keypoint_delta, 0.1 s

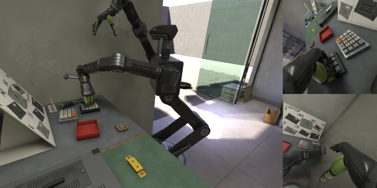R -210 7 950, 0 100 0, -99 0 -12, 96, tips 15 -12 123, 21 106 124, 4 106 125, -13 107 122, -28 104 102. L -322 426 853, 1 100 0, -47 1 88, 8, tips 18 -29 106, 18 -61 108, 7 -43 72, -10 -40 64, -21 -39 58. Base. Camera 456, 2 37 93, 100 -4 0

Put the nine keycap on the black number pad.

R500500500500500500500500500t500500500 L500500500498500504502500496t500501500i499495500m500500501r500500501l500500501 B500500500
